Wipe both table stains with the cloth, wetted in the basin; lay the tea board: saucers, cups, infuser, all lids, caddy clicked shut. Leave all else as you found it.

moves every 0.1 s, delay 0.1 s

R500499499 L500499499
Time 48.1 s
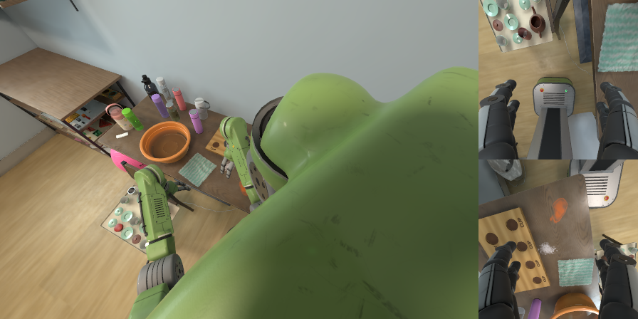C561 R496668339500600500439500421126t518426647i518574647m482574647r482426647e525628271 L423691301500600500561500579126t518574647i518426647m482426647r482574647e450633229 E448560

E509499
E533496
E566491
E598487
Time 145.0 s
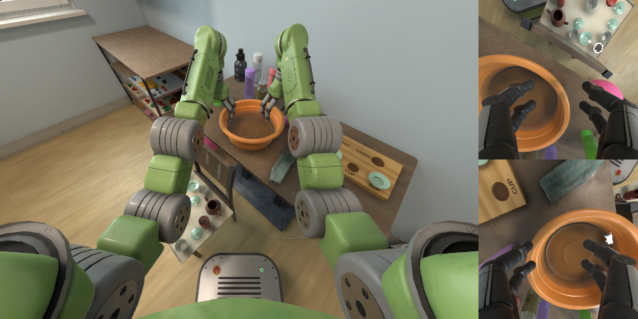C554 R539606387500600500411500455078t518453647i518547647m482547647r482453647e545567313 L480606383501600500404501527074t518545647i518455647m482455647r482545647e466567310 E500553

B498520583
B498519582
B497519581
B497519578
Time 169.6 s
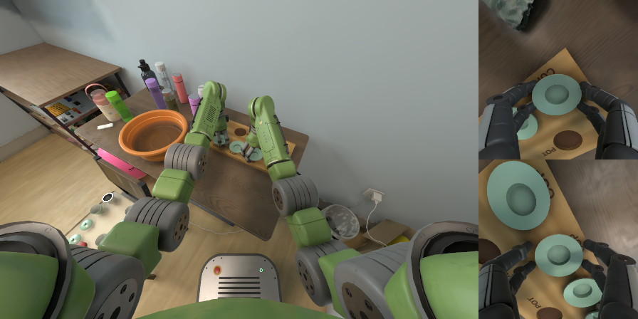C554 R520646364500600500415500447078t518453647i518547647m482547647r482453646e539600291 L477646388500600500461500592062t518540647i518462647m482461647r482540647e465590312 E500553

Lt500501500i500498500m500499500r500501500
Lt500504500i500494500m500496500r500504500
Lt500507500i500492500m500493500r500506500
Li500493500r500506500
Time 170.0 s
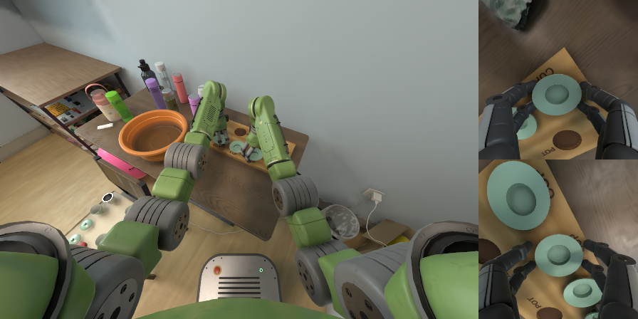C554 R520646364500600500415500447078t518453647i518547647m482547647r482453646e539600291 L477646388500600500461500592068t518542647i518459647m482459647r482542647e465590312 E500553

hold
hold
L500499497
L499498496
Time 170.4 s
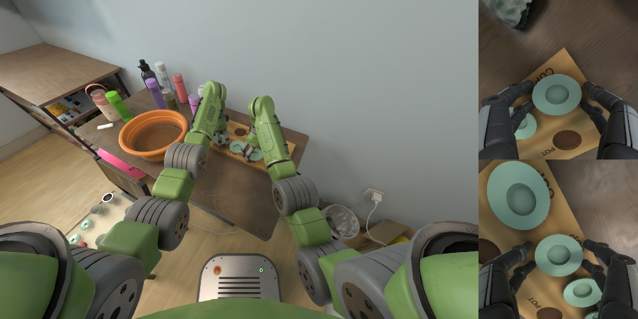C554 R520646364500600500415500447078t518453647i518547647m482547647r482453646e539600291 L477646388500600500461500592077t518547647i518453647m482454647r482547647e465590312 E500553

hold
hold
hold
L501496499
L501493500
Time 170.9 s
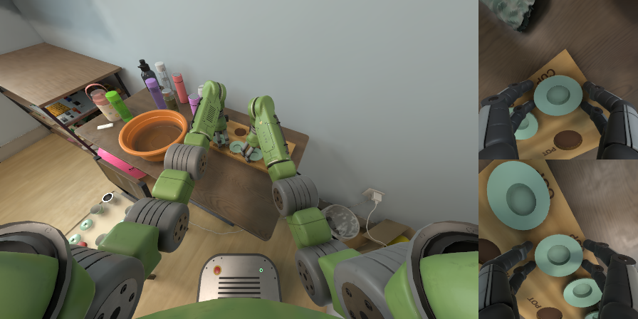C554 R520646364500600500415500447078t518453647i518547647m482547647r482453646e539600291 L477646388500600499461500592077t518547647i518453647m482454647r482547647e465590312 E500553

L501494501
L501497502
L502499502
L502499502
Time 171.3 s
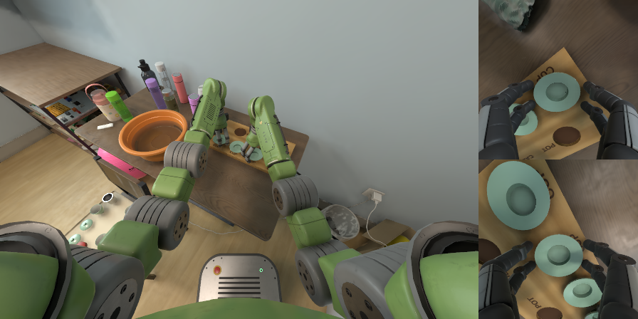C554 R520646364500600500415500447078t518453647i518547647m482547647r482453646e539600291 L477644389500600499461500592077t518547647i518453647m482454647r482547647e465588313 E500553

L501499501
hold
hold
Rm500501500 L500499499
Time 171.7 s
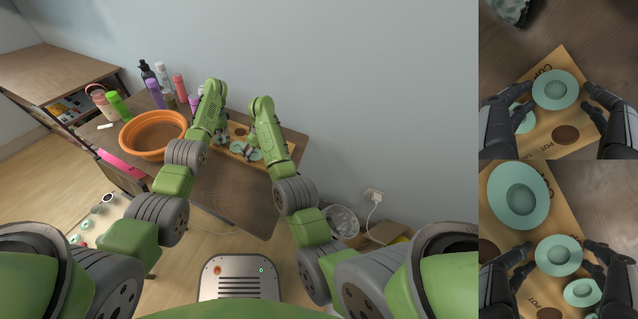C554 R520646364500600500415500447078t518453647i518547647m482547647r482453646e538600291 L478644390500600499461500592078t518547647i518453647m482454647r482547647e465588314 E500553

L501499500
L501499501
hold
Rm500499500 L500499499
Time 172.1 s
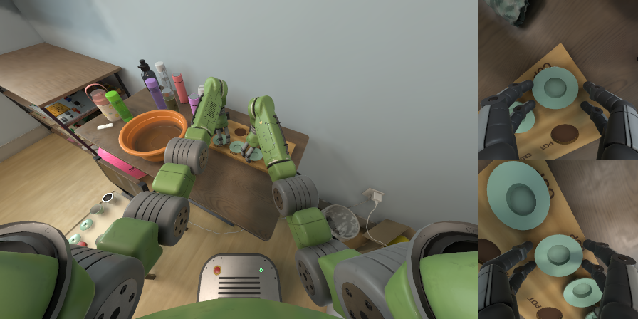C554 R520646364500600500415500447078t518453647i518547647m482547647r482453646e538600291 L478644390500600499461500592078t518547647i518453647m482454647r482547647e465587314 E500553

Ri500499500m500499500
hold
hold
R501491500 L500490497t500495500i500506500m500505500r500495500
R502481502t500502500i500497500m500497500r500503500 L501481495t500489500i500511500m500511500r500489500
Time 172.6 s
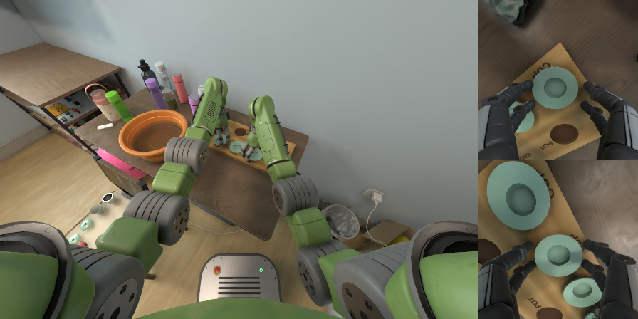C554 R520645364500600500415500447078t518453647i518547647m482546647r482453646e539599291 L478643390500600500461500592076t518546647i518454647m482455647r482546647e465586314 E500553

R506470506501502500500t500508500i500492500m500492500r500509500 L502473491501501499500t500489500i500512500m500511500r500488500
R510463510500505500500t500511500i500488500m500488500r500512500 L502469486t500497500i500505500m500505500r500495500
R513459515500506500500t500510500i500495500m500495500r500505500 L503464483500501500500t500499500r500499500
R515459519500506500500t500505500i500495500m500495500r500505500 L504463482t500498500i500502500m500502500r500498500
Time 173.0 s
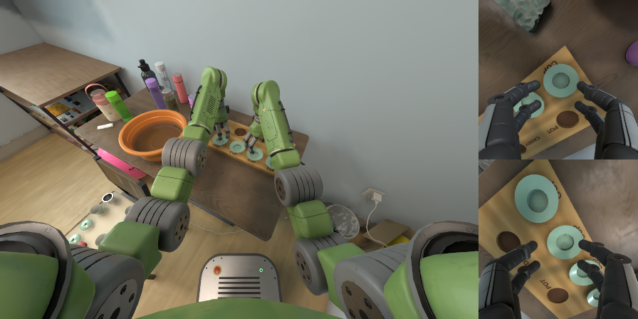C554 R524631369500600500412500452058t518464647i518537647m482537647r482463647e539589296 L479630386501600501462499593058t518537647i518464647m482464647r482536647e466583310 E500553

R517461520500506500500t500501500 L504464481t500494499i500508499m500508499r500492499
R517463519500505500500i500497500m500497500r500503500 L504466482499501500500t500499500i500502500m500502500r500498500
R514470515501504500500t500502500 L503471484t500499500
R509478510501503500500t500501500 L502478487t500501500
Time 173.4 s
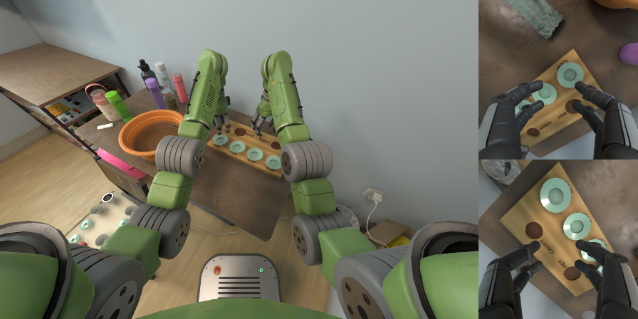C554 R531615378500600500409500459054t518465647i518535647m482535647r482465647e542575304 L481616379501600501463499593051t518534647i518467646m482467647r482533647e466576305 E500553

R505488505 L501488492
hold
L500499499
hold
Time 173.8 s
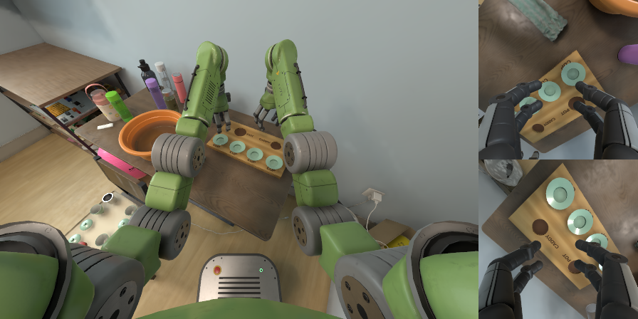C554 R532613380500600500408500460053t518466647i518535647m482534647r482466647e542573306 L481613377500600500463500593052t518534647i518466647m482466647r482534647e466574304 E500553

hold
B501502505
B502505513
B502508522
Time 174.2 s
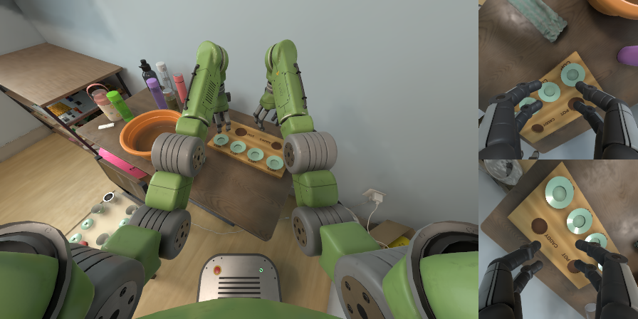C554 R531612380499600500408500460053t518466647i518535647m482534647r482466647e541573306 L481613377500600500463500593052t518534647i518466647m482466647r482534647e465574305 E500553

B503511531
B505515540
B506518548
B506520555
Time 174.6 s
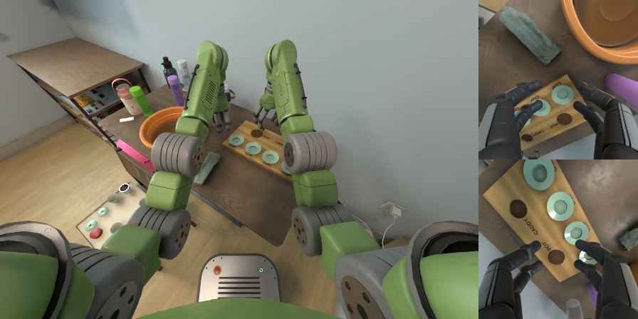C554 R531613380499600500409500460053t518466647i518535647m482534647r482466647e544573305 L481613377500600500463500593052t518534647i518466647m482466647r482534647e468574305 E500553

B506522562
B507524567
B507526572
B507528576
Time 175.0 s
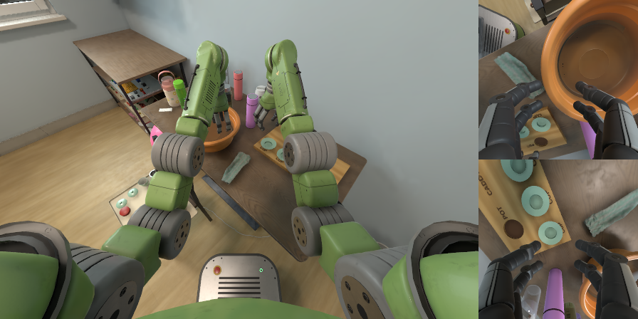C554 R532613379499600500408500460053t518466647i518535647m482534647r482466647e545573304 L481613377500600500463500593052t518534647i518466647m482466647r482534647e469574305 E500553

B508529579
B508529581
R499499498 L499499498 B508529581
B508529580
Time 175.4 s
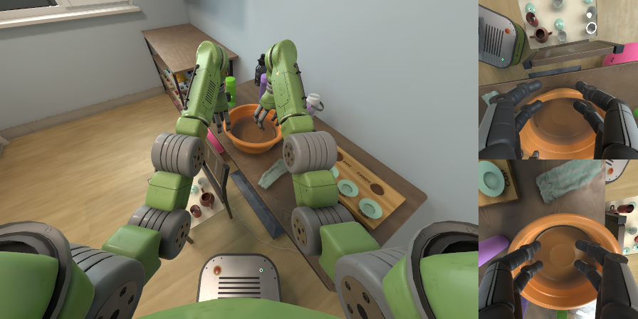C554 R532613379500600500408500460053t518466647i518535647m482534647r482466647e546573303 L481613377500600500463500593052t518534647i518466647m482466647r482534647e470573304 E500553

B508529579
B507528577
B507527573
B507525569
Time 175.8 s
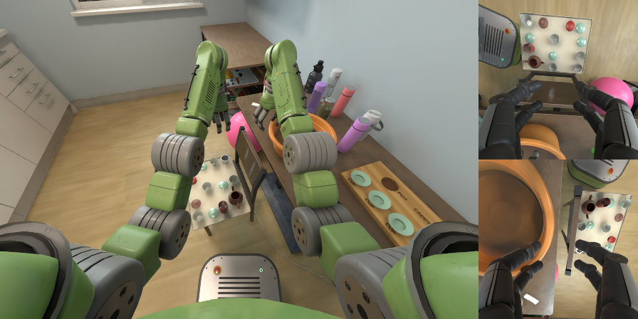C554 R532613379500600500408500460053t518466647i518535647m482534647r482466647e542573305 L481613377501600500463500593052t518534647i518466647m482466647r482534647e466574304 E500553

B507523563
B506520557
B505517549
B504514541
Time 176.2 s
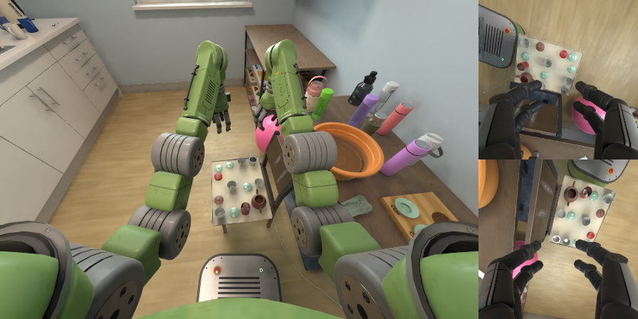C554 R532613379500600500408500460053t518466647i518535647m482534647r482466647e543573305 L481613377501600500463500593052t518534647i518466647m482466647r482534647e467574304 E500553

B504512532
B503509524
B502505515
hold
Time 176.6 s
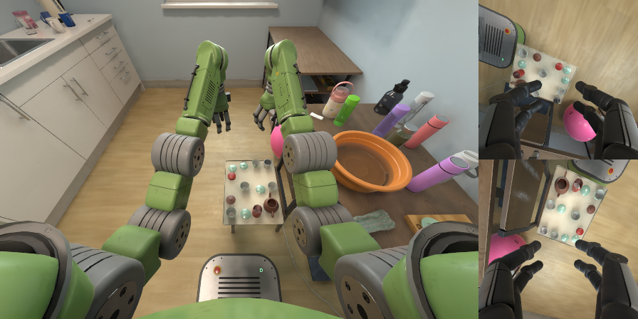C554 R532613379500600500408500460053t518466647i518535647m482534647r482466647e543573306 L481613377501600500463500593052t518534647i518466647m482466647r482534647e467574304 E500553

hold
hold
hold
hold
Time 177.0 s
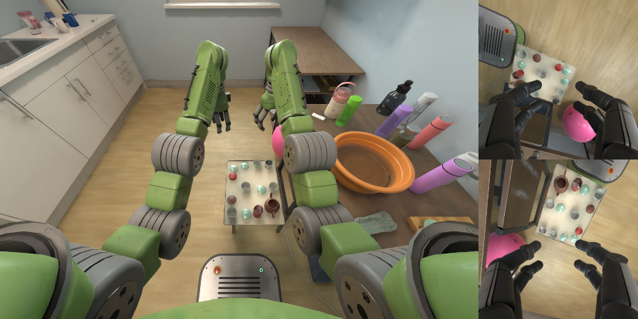C554 R532613379500600500408500460053t518466647i518535647m482534647r482466647e542573306 L481613377500600500463500593052t518534647i518466647m482466647r482534647e466574304 E500553

hold
R502509497500501500500 L500509493500501500500
R505520494500502500500 L502519486
R508530491500503500500 L504530480500502500500
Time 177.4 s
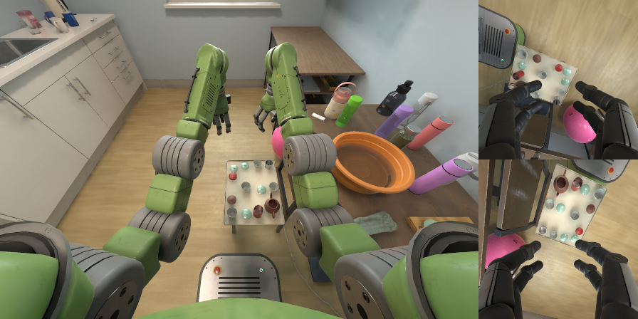C554 R533616379500600500408500461053t518466647i518535647m482534647r482466647e543574305 L481616375500600500464500593052t518534647i518466647m482466647r482534647e466575303 E500553

R509536490500504499500 L504538475500503500500
R510542489500504499500 L503544472500503500500
R510544489500504500500 L503545472499503500500
R511545489500504500500 L504545472499503500500
